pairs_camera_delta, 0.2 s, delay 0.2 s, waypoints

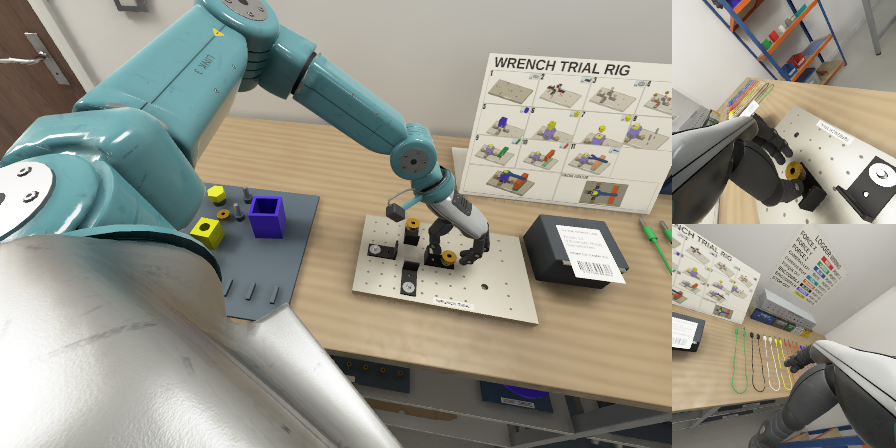R 549 97 147, 0 64 77, 77 -49 41, 96, tips 15 -12 123, 21 106 124, 4 106 125. L 215 53 570, 5 66 75, -94 -23 26, 32, tips 15 -23 124, 24 -70 125, 6 -70 125. Base. Head 50 50. Camera 519, 0 -65 -76

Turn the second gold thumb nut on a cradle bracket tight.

R: position x=-1 y=+0 z=+0 rotation rx=-0.2 ry=-0.1 rz=-0.2 thumb thumb_x=+0 thumb_y=+0 thumb_z=+0 middle middle_x=+0 middle_y=+0 middle_z=+0 | L: position x=+0 y=+1 z=-1 rotation rx=-0.5 ry=-10.6 rz=-11.7 grip=-1 thumb thumb_x=+1 thumb_y=+1 thumb_z=+0 index index_x=+1 index_y=+0 index_z=+0 middle middle_x=+0 middle_y=+0 middle_z=+0 | base forward=+0 left=+0 turn_left=+0.0 | head pan=-0.1 tilt=+0.0
